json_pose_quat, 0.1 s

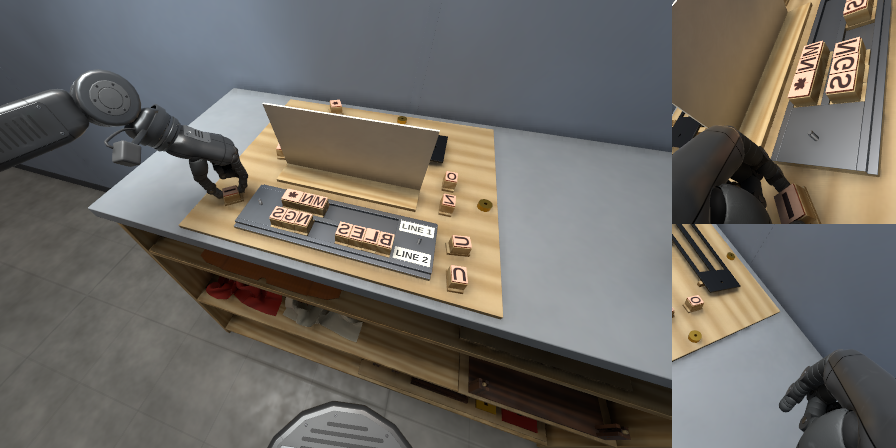R 388 -402 1106, 0 0 -100, 99 17 0, 25, tips 15 19 124, 15 75 125, 7 43 74, -10 40 66, -22 39 59. L 513 273 899, 0 0 -100, -48 88 0, 13, tips 15 -28 124, 15 -68 125, 6 -43 68, -10 -40 60, -21 -40 54. Base. Head 7 42. Camera 148 10 1271, 63 9 -77, 12 -99 -2
{"right": {"position": [0.388, -0.402, 1.106], "rotation": [0.002, 0.644, 0.765, 0.001], "gripper": 0.025, "thumb": [0.015, 0.019, 0.124], "index": [0.015, 0.075, 0.125], "middle": [0.007, 0.043, 0.074], "ring": [-0.010, 0.040, 0.066], "little": [-0.022, 0.039, 0.059]}, "left": {"position": [0.513, 0.273, 0.899], "rotation": [0.001, -0.248, 0.969, 0.002], "gripper": 0.013, "thumb": [0.015, -0.028, 0.124], "index": [0.015, -0.068, 0.125], "middle": [0.006, -0.043, 0.068], "ring": [-0.010, -0.040, 0.060], "little": [-0.021, -0.040, 0.054]}, "base": [0.000, 0.000, 0.000], "head": [0.120, 0.739]}

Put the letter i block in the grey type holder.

{"right": {"position": [0.388, -0.402, 1.107], "thumb": [0.015, 0.018, 0.124], "index": [0.015, 0.074, 0.125], "little": [-0.021, 0.039, 0.059]}, "left": {"position": [0.513, 0.272, 0.919], "rotation": [0.000, -0.253, 0.968, 0.002], "gripper": 0.000, "thumb": [0.016, -0.039, 0.121], "index": [0.016, -0.057, 0.122], "middle": [0.006, -0.043, 0.065], "ring": [-0.010, -0.041, 0.057], "little": [-0.021, -0.041, 0.052]}}
